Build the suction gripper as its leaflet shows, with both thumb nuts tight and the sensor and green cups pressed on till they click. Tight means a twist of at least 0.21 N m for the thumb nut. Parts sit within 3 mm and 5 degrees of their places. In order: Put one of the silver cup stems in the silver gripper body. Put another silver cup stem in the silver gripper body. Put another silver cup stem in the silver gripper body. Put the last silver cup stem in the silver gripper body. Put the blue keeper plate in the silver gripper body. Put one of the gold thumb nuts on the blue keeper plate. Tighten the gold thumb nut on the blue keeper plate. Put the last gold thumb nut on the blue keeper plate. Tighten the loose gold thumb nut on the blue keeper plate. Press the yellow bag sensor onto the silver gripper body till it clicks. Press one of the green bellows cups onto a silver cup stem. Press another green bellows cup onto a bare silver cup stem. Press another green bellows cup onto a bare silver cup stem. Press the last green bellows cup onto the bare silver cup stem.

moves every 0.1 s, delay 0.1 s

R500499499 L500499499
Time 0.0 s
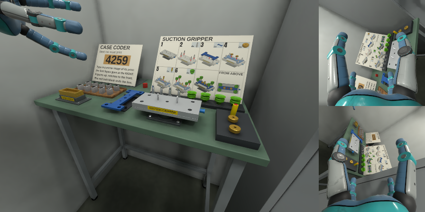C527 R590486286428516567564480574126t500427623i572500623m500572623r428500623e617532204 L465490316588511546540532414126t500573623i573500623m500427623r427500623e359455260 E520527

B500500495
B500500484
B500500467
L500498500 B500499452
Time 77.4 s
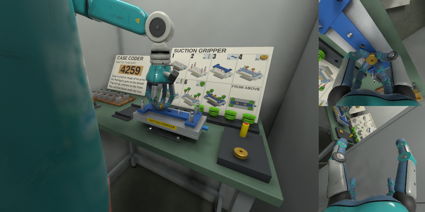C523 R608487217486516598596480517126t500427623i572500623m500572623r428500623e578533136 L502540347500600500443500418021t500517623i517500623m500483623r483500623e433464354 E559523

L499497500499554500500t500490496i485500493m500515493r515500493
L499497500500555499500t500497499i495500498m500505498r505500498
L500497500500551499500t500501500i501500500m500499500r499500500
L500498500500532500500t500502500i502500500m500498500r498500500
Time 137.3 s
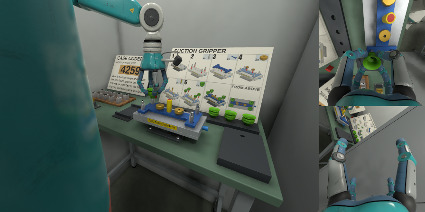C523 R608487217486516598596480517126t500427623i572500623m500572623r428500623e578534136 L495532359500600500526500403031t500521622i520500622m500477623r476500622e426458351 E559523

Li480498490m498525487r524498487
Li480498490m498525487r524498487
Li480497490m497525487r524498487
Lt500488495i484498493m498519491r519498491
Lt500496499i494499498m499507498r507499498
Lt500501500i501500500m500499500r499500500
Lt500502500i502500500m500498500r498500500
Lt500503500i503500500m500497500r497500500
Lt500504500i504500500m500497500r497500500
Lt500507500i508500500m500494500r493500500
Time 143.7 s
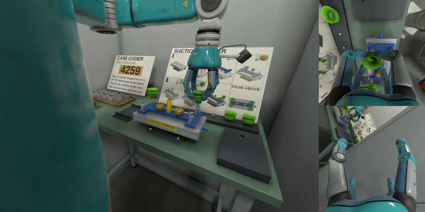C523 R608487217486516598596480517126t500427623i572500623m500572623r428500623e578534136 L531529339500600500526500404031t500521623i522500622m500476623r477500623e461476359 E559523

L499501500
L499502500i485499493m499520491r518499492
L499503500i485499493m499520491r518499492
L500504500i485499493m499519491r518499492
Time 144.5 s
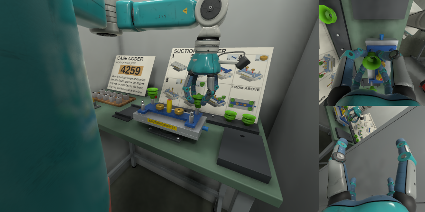C523 R608487217486516598596480517126t500427623i572500623m500572623r428500623e578534136 L531532339500600500526500404031t500521623i522500622m500477623r477500623e461478359 E559523

Lt500485493i481498491m499524489r523498489
Lt500483492i479498489m499526487r525498487
Li479498489m499526487r525498487
L500501500t500484492i479498489m499525487r525498487
L500499500i479498489m499525487r525498487
L500496500i479498489m498525487r525498487
Li479498489m498525487r525498487
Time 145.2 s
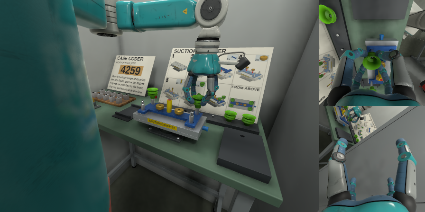C523 R608487217486516598596480517126t500427623i572500623m500572623r428500623e578534136 L531532339500600500526500404031t500521623i521500622m500477623r477500623e461477359 E559523

Li479498489m498525487r525498487
Li479498489m498525487r525498487
Li479498489m498525487r525498487
Lt500488494i484498492m499520491r519498491
Lt500496498i494499498m499507498r507499498
Lt500501500i501500500m500499500r499500500
Lt500502500i502500500m500498500r498500500
Lt500503500i503500500m500497500r497500500
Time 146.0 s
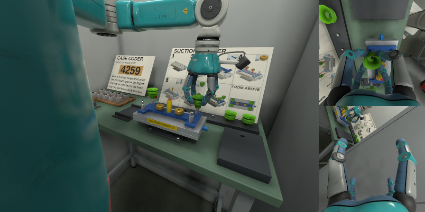C523 R608487217486516598596480517126t500427623i572500623m500572623r428500623e578534136 L531532339500600500526500404034t500523623i523500622m500475623r475500623e461477359 E559523

Lt500504500i504500500m500496500r497500500
Lt500508500i508500500m500493500r493500499
Li506500501m500495500r495500500
hold
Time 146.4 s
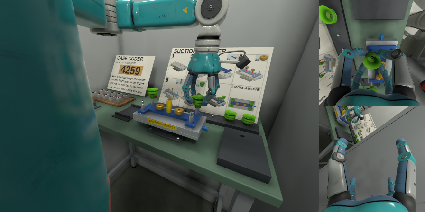C523 R608487217486516598596480517126t500427623i572500623m500572623r428500623e578534136 L531532339500600500526500404046t500529623i528500622m500470623r470500623e461477359 E559523

Li502500501r499500500
L499496500
L499485500i501500500
L500473500
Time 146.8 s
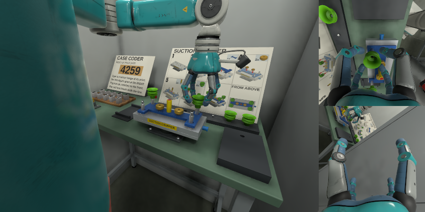C523 R608487217486516598596480517126t500427623i572500623m500572623r428500623e578534136 L531531339500600500526500404050t500532623i531500623m500468623r468500623e461477359 E559523

L505469501
L512474504
L526489511
L539504517
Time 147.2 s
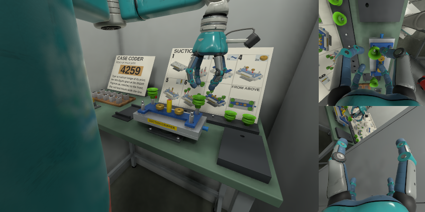C523 R608487217486516598596480517126t500427623i572500623m500572623r428500623e578534136 L537520342500600500526500404050t500532623i532500623m500468623r468500623e467473359 E559523

L544513518
L542518517
L540523516
L536528515
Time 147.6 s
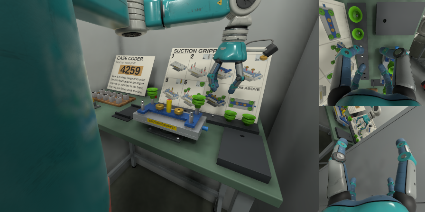C523 R608487217486516598596480517126t500427623i572500623m500572623r428500623e578534136 L555528349500600499527499404050t500532623i532500623m500468623r468500623e483479355 E559523

L529531512
L521531509
L511525505
L504518502
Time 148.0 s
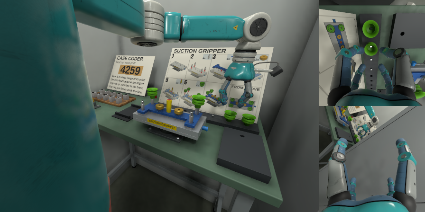C523 R608487217486516598596480517126t500427623i572500623m500572623r428500623e578534136 L565542353500600499526499404050t500532623i532500623m500468623r468500623e493486350 E559523

L500509500
L499502499
hold
hold
L499505500
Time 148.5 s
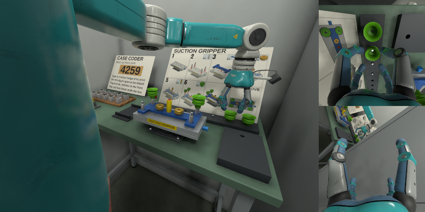C523 R608487217486516598596480517126t500427623i572500623m500572623r428500623e578534136 L566545354500600500526500404050t500532623i532500623m500468623r468500623e493487350 E559523

L499511499
L499512499
L499510500t500496500i496500500m500504500r504500500
L499508500t500495500i495500500m500505500r505500500
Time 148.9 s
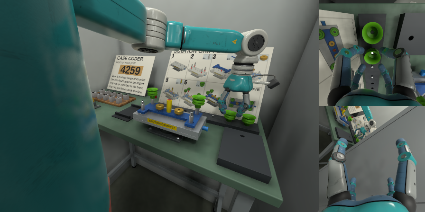C523 R608487217486516598596480517126t500427623i572500623m500572623r428500623e578534136 L565549354500600500526500404050t500532623i532500623m500468623r468500623e493490349 E559523

L499506499t500495500i495500500m500505500r505500500
Lt500495500i495500500m500505500r505500500
Lt500495500i495500500m500505500r505500500
L500498500t500495500i495500500m500505500r505500500
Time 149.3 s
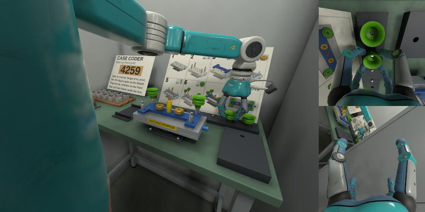C523 R608487217486516598596480517126t500427623i572500623m500572623r428500623e578534136 L565552353500600500526500404038t500525623i526500623m500474623r474500623e493491349 E559523

Lt500497500i495500500m500505500r505500500
Lt500498499i498500499m500502499r502500499
L499496500t500492496i489500495m500511495r511500495
L499484500t500486493i481500490m500520490r520500490
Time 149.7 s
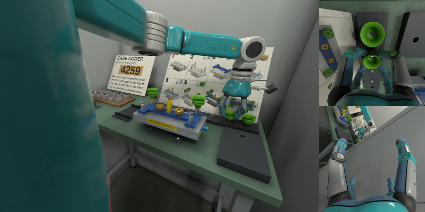C523 R608487217486516598596480517126t500427623i572500623m500572623r428500623e578534136 L565552354500600500526500404034t500523623i523500624m500476624r476500624e493490349 E559523

L499469500t500482491i476500487m500525487r525500487
L497458498t500488495i484500493m500517492r518500492
L492453495t500489496
L484452490
